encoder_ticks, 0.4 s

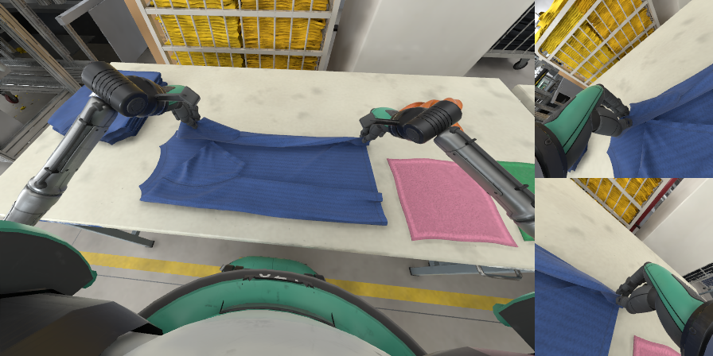R joints 29 54 -30 114 29 -64 42, 541 -251 852, 14 1 -99, 99 0 14, 0, tips 15 38 125, 22 51 126, 5 51 126, -12 47 122, -28 49 109. L joints 19 50 -11 130 32 -80 37, 488 251 923, 13 -1 -99, -99 -2 -13, 0, tips 16 -37 125, 22 -52 126, 6 -49 126, -12 -47 122, -27 -49 109. Torso joints 237. Base. Head 6 53. Camera 128 8 1272, 49 6 -87, 10 -100 -1
2373,2659,1705,3350,2377,1317,2530,0,15,38,125,22,51,126,5,51,126,-12,47,122,-28,49,109,2259,2621,1924,3526,2413,1133,2474,0,16,-37,125,22,-52,126,6,-49,126,-12,-47,122,-27,-49,109,237,0,0,2048,2113,2647

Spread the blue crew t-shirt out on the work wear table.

2331,2678,1715,3382,2342,1340,2560,0,19,73,107,19,30,117,5,42,121,-12,47,122,-27,50,109,2090,2651,1993,3606,2365,1195,2512,1,19,-71,108,19,-33,117,5,-38,120,-12,-48,122,-28,-49,109,237,0,0,2048,2113,2647
